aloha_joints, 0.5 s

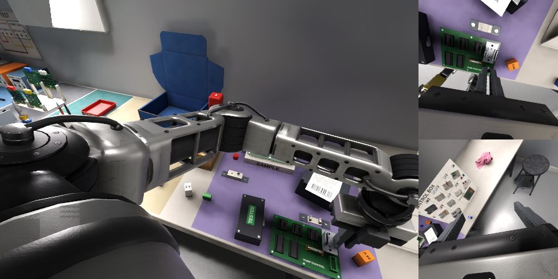R joints 16 104 25 122 -90 93 54, 377 -404 1278, 62 -25 -74, -37 -93 0, 110. L joints 70 13 -83 86 -109 92 100, 434 0 910, 0 0 -100, 47 -88 0, 8. Torso joints 462. Base. Head 48 40. Camera 96 63 1345, 51 57 -64, 75 -67 0
[1.225, 0.221, -1.444, 1.507, -1.911, 1.597, 1.745, 0.07, 0.276, 1.819, 0.445, 2.124, -1.575, 1.615, 0.941, 1.00, 0.462, 0.000, 0.000, 0.000, 0.842, 0.698]

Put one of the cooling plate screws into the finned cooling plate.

[1.152, 0.209, -1.495, 1.440, -1.976, 1.506, 1.712, 0.00, 0.276, 1.819, 0.445, 2.124, -1.574, 1.615, 0.942, 1.00, 0.462, 0.000, 0.000, 0.000, 0.841, 0.698]
